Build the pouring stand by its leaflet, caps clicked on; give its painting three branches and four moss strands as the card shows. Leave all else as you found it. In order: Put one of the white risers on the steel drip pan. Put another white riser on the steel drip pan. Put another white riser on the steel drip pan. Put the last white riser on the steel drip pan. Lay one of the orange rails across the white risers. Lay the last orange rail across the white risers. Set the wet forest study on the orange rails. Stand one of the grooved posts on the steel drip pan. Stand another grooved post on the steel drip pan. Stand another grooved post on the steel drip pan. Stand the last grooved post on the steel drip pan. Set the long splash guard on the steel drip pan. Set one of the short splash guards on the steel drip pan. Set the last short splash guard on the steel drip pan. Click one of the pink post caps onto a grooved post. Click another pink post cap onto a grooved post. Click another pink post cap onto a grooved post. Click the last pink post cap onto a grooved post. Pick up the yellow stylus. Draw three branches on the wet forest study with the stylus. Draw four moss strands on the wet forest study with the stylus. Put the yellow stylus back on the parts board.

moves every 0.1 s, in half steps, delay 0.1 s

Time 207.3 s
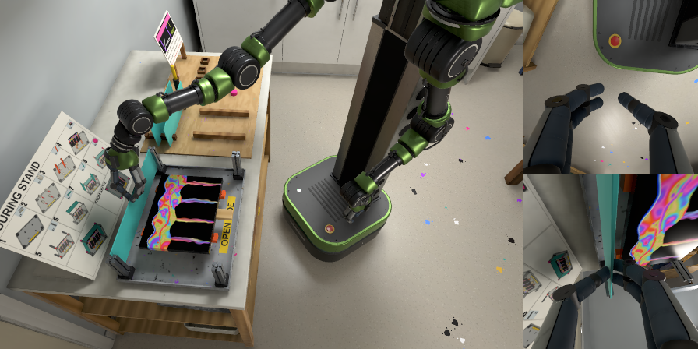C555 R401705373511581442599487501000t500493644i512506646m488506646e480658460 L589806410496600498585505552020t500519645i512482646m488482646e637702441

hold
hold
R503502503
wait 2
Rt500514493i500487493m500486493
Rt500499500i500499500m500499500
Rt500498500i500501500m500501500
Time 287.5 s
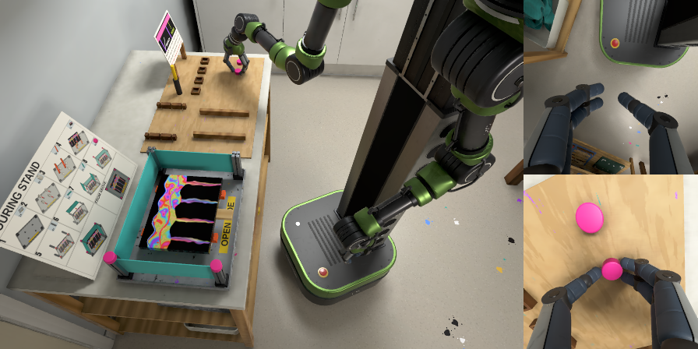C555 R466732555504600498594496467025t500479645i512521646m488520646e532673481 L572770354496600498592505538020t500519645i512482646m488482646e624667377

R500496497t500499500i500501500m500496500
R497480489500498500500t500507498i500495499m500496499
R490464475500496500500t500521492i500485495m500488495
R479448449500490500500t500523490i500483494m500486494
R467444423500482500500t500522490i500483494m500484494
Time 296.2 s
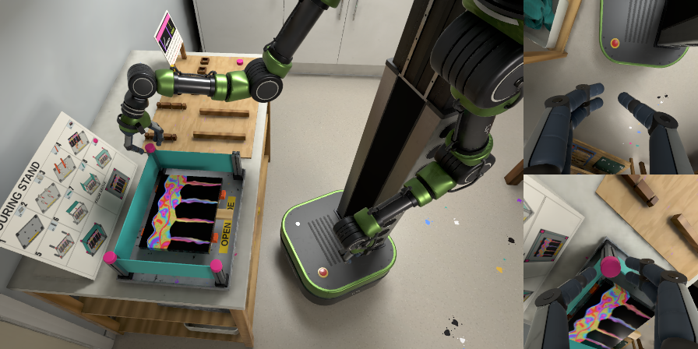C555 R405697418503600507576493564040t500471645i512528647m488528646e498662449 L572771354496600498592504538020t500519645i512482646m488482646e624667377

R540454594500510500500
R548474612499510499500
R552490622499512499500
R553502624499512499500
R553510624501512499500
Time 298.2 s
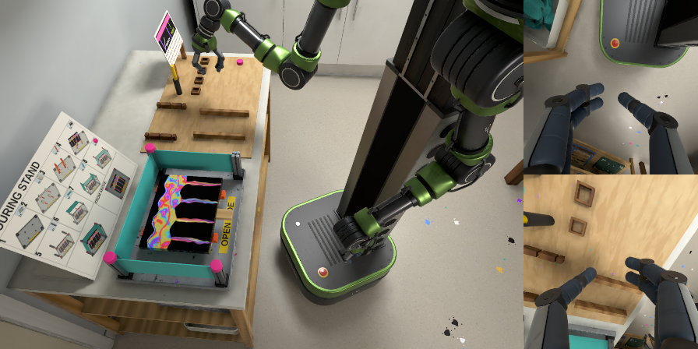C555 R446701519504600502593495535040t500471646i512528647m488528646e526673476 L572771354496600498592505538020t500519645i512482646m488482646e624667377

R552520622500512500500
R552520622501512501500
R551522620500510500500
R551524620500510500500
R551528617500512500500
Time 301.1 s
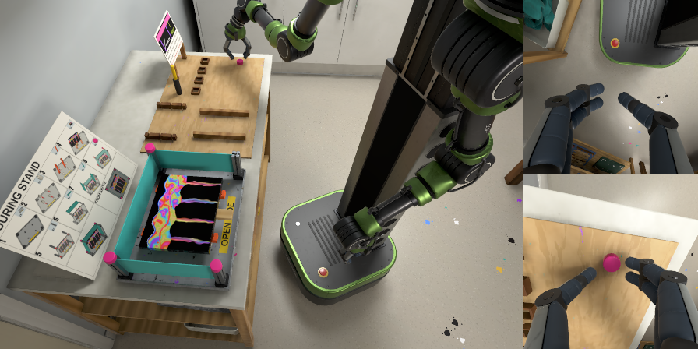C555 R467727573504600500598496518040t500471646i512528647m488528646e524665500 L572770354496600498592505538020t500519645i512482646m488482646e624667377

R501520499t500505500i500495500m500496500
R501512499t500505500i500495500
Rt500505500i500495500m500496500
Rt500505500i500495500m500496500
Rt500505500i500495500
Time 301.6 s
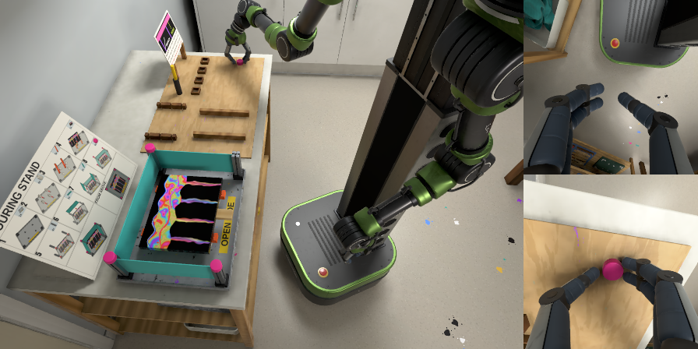C555 R467732573504600500598496518030t500476645i512523647m488524646e524665501 L572770354496600498592505538020t500519645i512482646m488482646e624667377

Rt500505500i500495500m500496501
Rt500501500i500499500m500496501
R501496496500498500500m500496500
R502482489500496500500t500513495i500490497m500492497
R503464473500494500500t500525488i500481492m500484493
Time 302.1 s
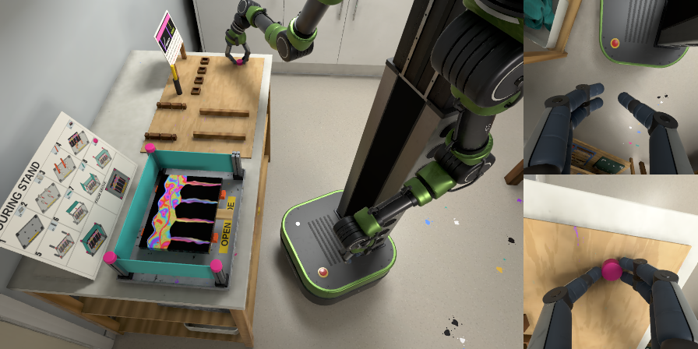C555 R467732572504600500598496518024t500479646i512520647m488520647e524665501 L572770354496600498592505538020t500519645i512482646m488482646e624667377

R504450445500488500500t500526488i500480492m500483493
R503444415500480500500i500480492m500482493
R505446389500474500500t500525488i500477491m500479492
R507450378500472500500t500528486i500475489m500477490
R508456371499470499500t500531483i500473487m500474488
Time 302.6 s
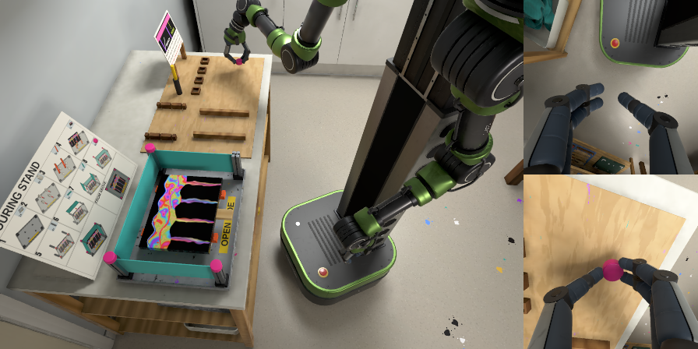C555 R468721557504600502595496530019t500483644i512519646m488520646e528670491 L572771354496600498592505538020t500519645i512482646m488482646e624667377

R506460369499470499500
R506464366499470499500
R506464366497468500500i500473488
R508466365497468500500
R508466365499468499500
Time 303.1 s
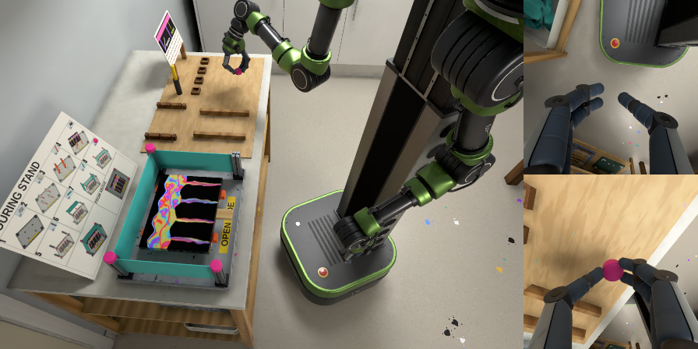C555 R469713528504600503586495551019t500483644i512519646m488520646e536675473 L572770354496600498592505538020t500519645i512482646m488482646e624667377

R508468365499470499500
R506466366499470499500
R506468366497468500500
R506466366497468500500
R506468366497468500500
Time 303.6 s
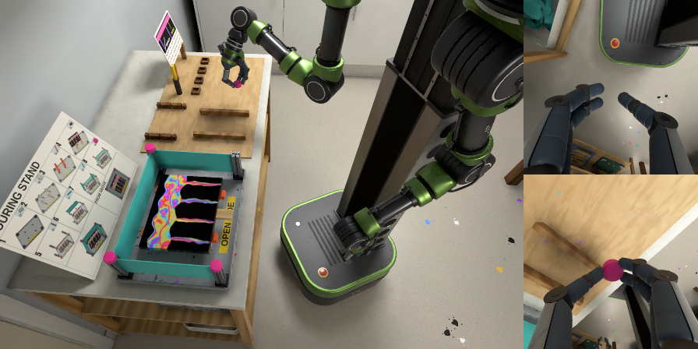C555 R471706499504600504571495570019t500483644i512519646m488520646e546676462 L572771354496600498592505538020t500519645i512482646m488482646e624667377

R506466366499468501500
R506468366499468501500
R506468366499468499500t500530484
R506468366499470499500
R505468365499470499500
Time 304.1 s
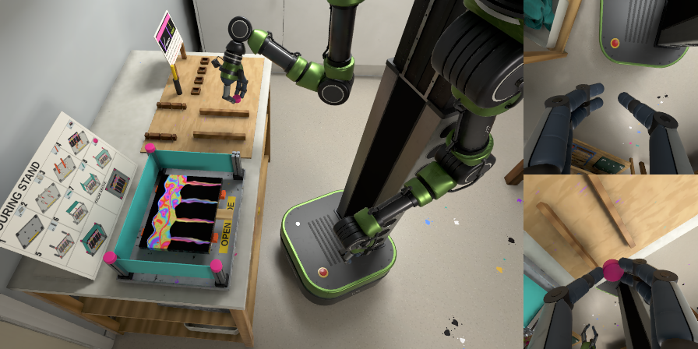C555 R472698467503600505550494586019t500483644i512519646m488519646e556675460 L572771354496600498592505538020t500519645i512482646m488482646e624667377

R505468365497470500500
R505468365497468500500
R505470365497468500500
R505472365497468500500
R506476364497468500500
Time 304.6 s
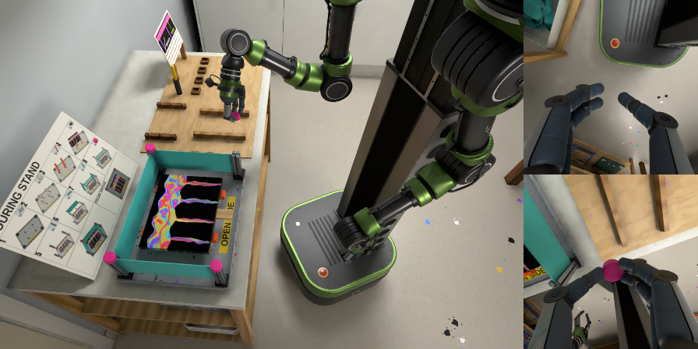C555 R474692441502600506531494595019t500483644i512519646m488519646e554675463 L572771354496600498592505538020t500519645i512482646m488482646e624667377

R506482366497470500500
R504494378497472500500
R504508396497476500500
R502522432499484499500
R502530464
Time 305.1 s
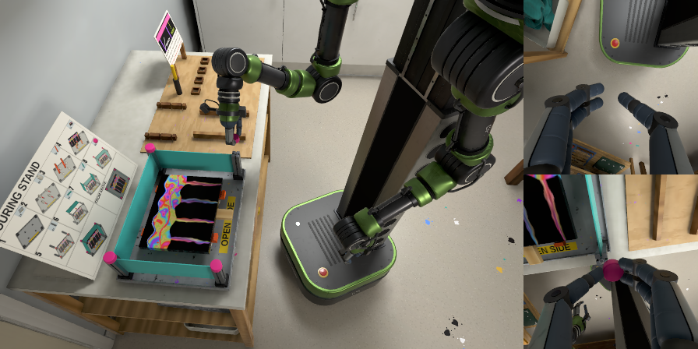C555 R475690415501600506510494599019t500483644i512519646m488519646e544676462 L572771354496600498592505538020t500519645i512482646m488482646e624667377

R501530487
R501524496t500525488i500476490m500478490
R501516499t500520492i500480492m500481492
hold
R501504501
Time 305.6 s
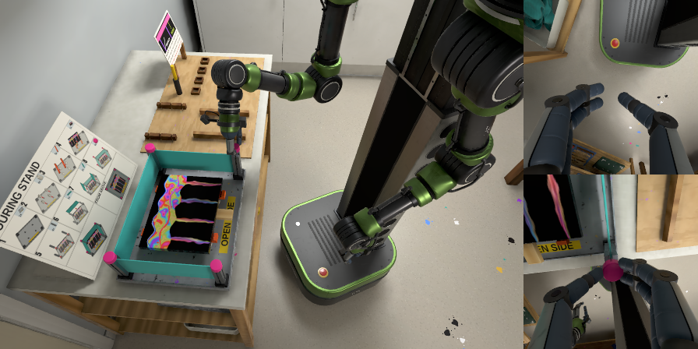C555 R475695412501600506509494599019t500482644i512519646m488519646e545676462 L572771354496600498592505538020t500519645i512482646m488482646e624667377

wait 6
R501500501
hold
hold
R501502501500500503500
R501504501500500506500
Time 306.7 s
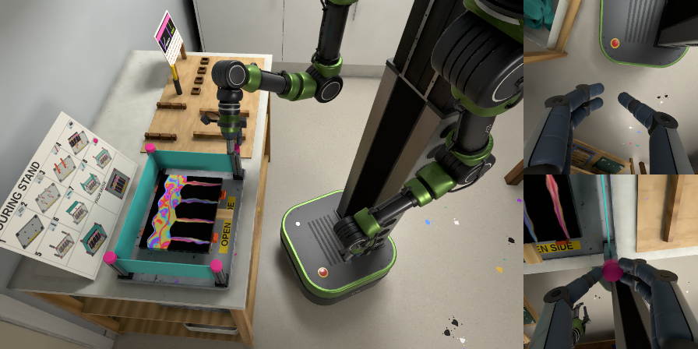C555 R475696412501600505508495599019t500482645i512519646m488519646e545676463 L572771354496600498592505538020t500519645i512482646m488482646e624667377

R501508501
R501512501
R501514501
R501516501
R501516501
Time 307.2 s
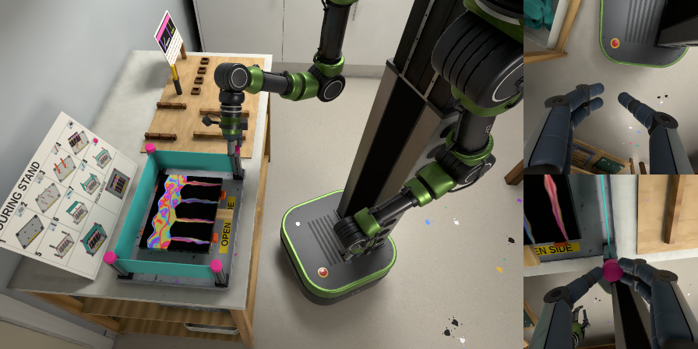C555 R475698413499600506509495599019t500482645i512519646m488519646e547676464 L572771354496600498592505538020t500519645i512482646m488482646e624667377

R501518499
R501520499
R501522501
R501518501t500523490i500479492m500480492
Rt500526487i500477490m500478491
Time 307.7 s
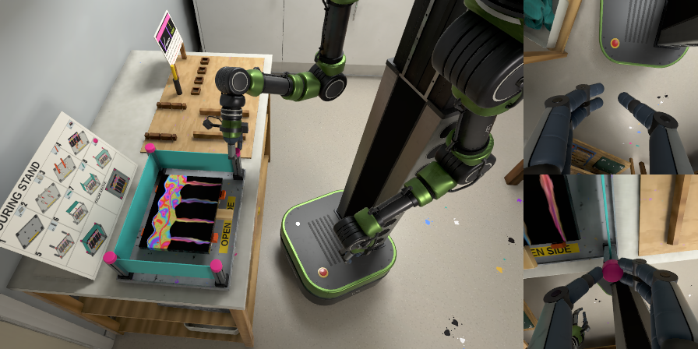C555 R475701412498600505509495599019t500482645i512518646m488519645e548675464 L572771354496600498592505538020t500519645i512482646m488482646e624667377

R501508501t500531483i500475490m500477491
R501500501t500532482i500474489m500476490
R501492501
R501488501t500531483m500475489
R500488500t500529485i500475489m500477490
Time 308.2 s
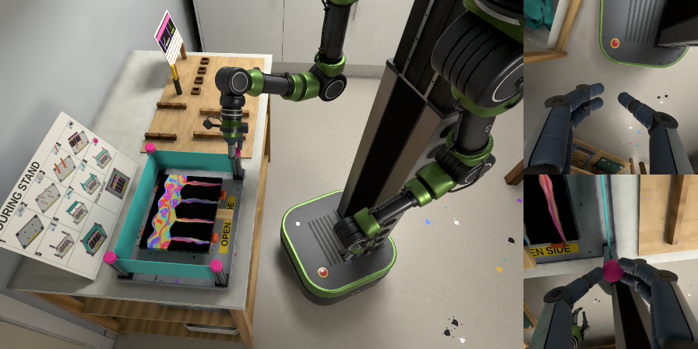C555 R475701412499600506509494599019t500483644i512519646m488519646e548676464 L572771354496600498592505538020t500519645i512482646m488482646e624667377

Rt500523489i500479492m500481493
Rt500522490i500480492m500482493
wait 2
R501502501
R501506501t500517493i500485495m500486495
R501506501t500506498i500495499m500495499
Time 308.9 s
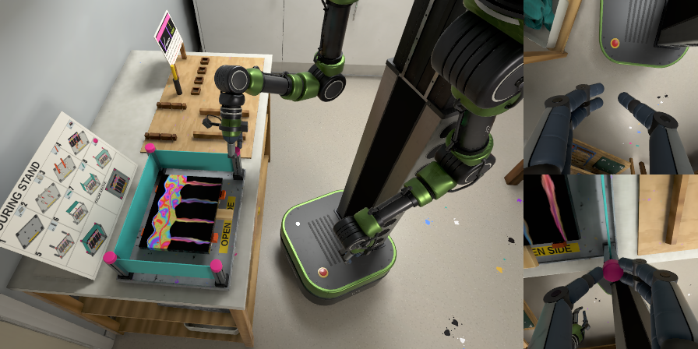C555 R475700412499600506509494599019t500483644i512519646m488519646e548676464 L572771354496600498592505538020t500519645i512482646m488482646e624667377

Rt500499500i500501500m500501500
Rt500498500i500502500m500502500
Rt500497500i500503500m500503500
Rt500497500i500504500m500504500
Rt500492500i500507500m500508500
Rm500505500
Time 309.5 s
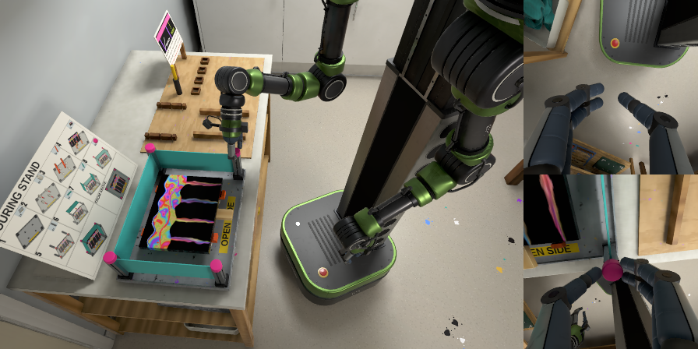C555 R475701412499600506509495599027t500478645i512522647m488523646e548676464 L572771354496600498592505538020t500519645i512482646m488482646e624667377

hold
hold
Rt500499501
hold
R501496501t500503501i500495500m500496501
R500480503t500505500m500496500
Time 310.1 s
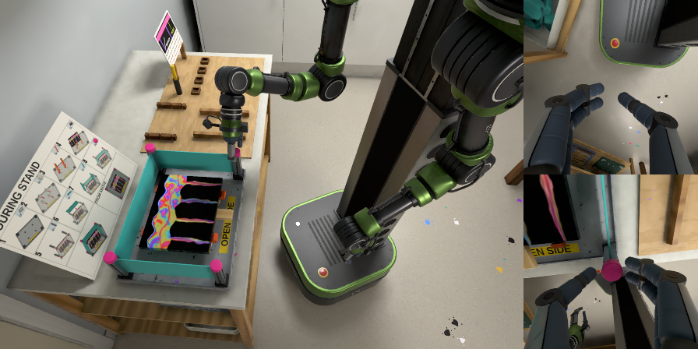C555 R475701412499600506509495599040t500471646i512528647m488528646e548676464 L572771354496600498592505538020t500519645i512482646m488482646e624667377

R495462512500498506500t500505500i500494500m500495500
R481450534501498514500t500504499i500497499m500497499
R467452561501498525500t500510497i500493498m500492498
R453464586502500534500t500501500i500499500m500498500
R444476602502500540500
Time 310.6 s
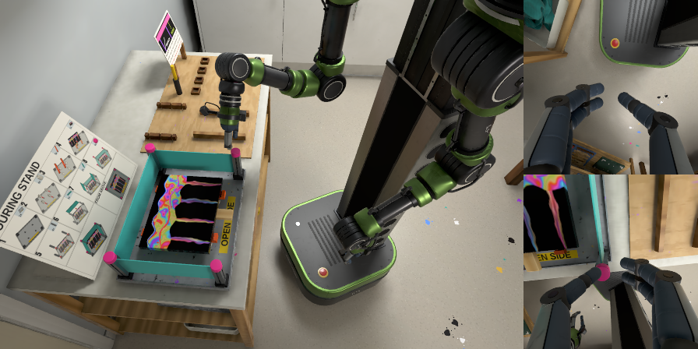C555 R471693419489599506508495600023t500480644i512520646m488521646e548676464 L572771354496600498592504538020t500519645i512482646m488482646e624667377

R440486610504500544500m500502501
R439492611503498545500
R440496610504498547500
R437496610504500547500
R437496610504500547500
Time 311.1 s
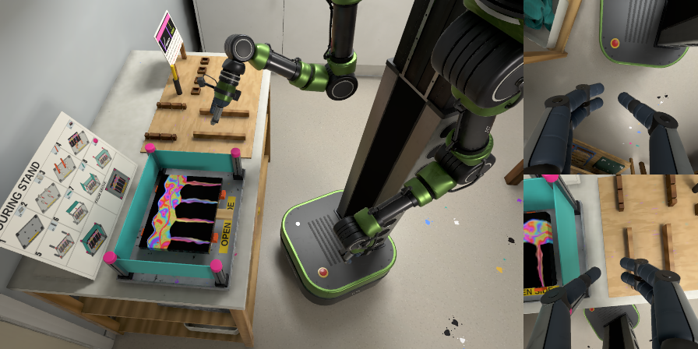C555 R456690443458590506508497600027t500477646i512521647m488522646e558675464 L572771354496600498592505538020t500519645i512482646m488482646e624667377

R437496610503500545500
R437498610503500545500
R437498610503500545500
R437498610504500547500
R436498611504500547500
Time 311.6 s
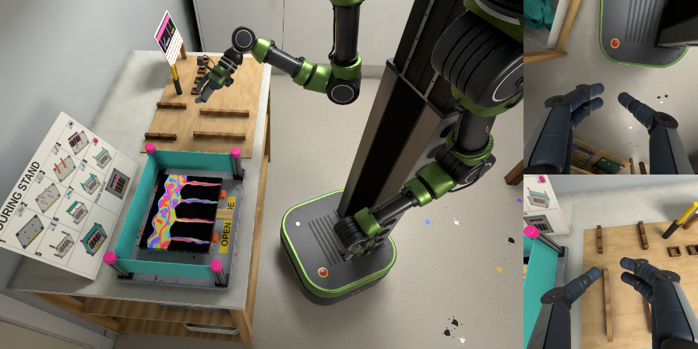C555 R440688469428569507508499600027t500477646i512521647m488522646e561674458 L572771354496600498592505538020t500519645i512482646m488482646e624667377

R436498611505500545500
R436498611504500544500
R437498610504500544500
R437498610503500545500
R437498610503500545500
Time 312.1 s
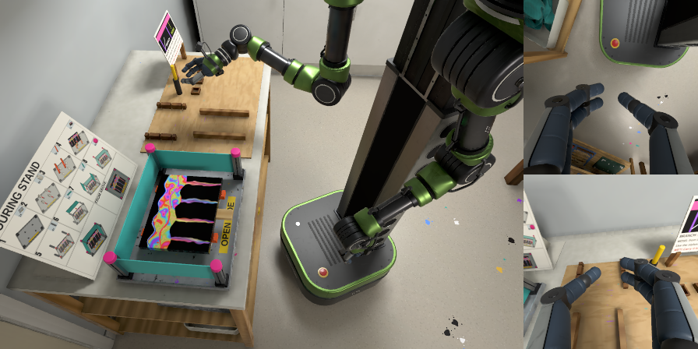C555 R427688491410544507508499600027t500477646i512521647m488522646e552675459 L572771354496600498592505538020t500519645i512482646m488482646e624667377

R437500610503500545500
R437504610503500545500
R437510607504500544500
R446526594504500538500
R456542573503500530500
